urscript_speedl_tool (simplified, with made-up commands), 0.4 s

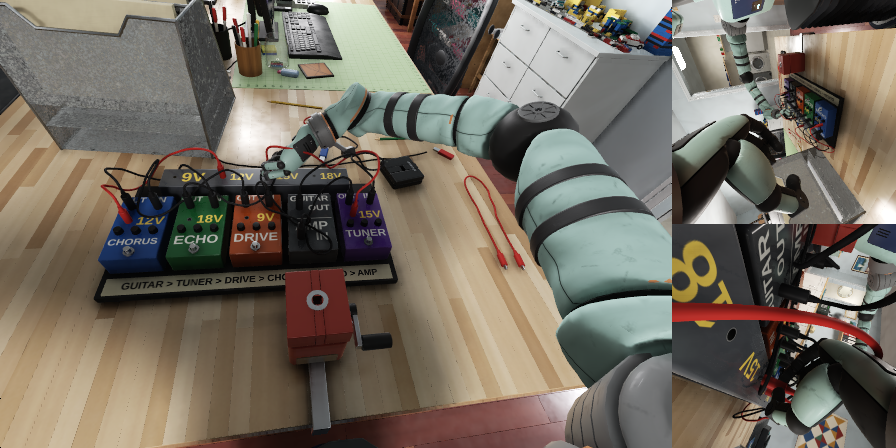R -100 390 456, -79 54 27, -33 0 -95, 2, tips 15 28 90, 15 47 92, 6 38 52. L -545 182 95, -8 64 76, -99 1 -12, 20, tips 13 -17 91, 14 -62 92, 5 -37 62. Base. Head -24 38. Camera 482, 7 77 64, 100 -10 0

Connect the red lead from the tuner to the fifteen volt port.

right: speedl(in_tool([0.018, -0.007, 0.005, 0.00, 0.00, 0.00]), a=5)
right: rq_move(255)
right: set_thumb([0.005, 0.031, -0.030])
right: set_index([0.009, -0.028, -0.031])
right: set_middle([0.000, 0.000, 0.003])
left: speedl(in_tool([0.001, 0.001, -0.001, 0.00, 0.00, 0.00]), a=5)
left: rq_move(193)
left: set_thumb([0.000, 0.000, 0.000])
left: set_index([0.000, 0.000, 0.000])
left: set_middle([0.000, 0.000, 0.000])
set_base([0.000, 0.000, 0.000])
set_head([0.00, 0.00])
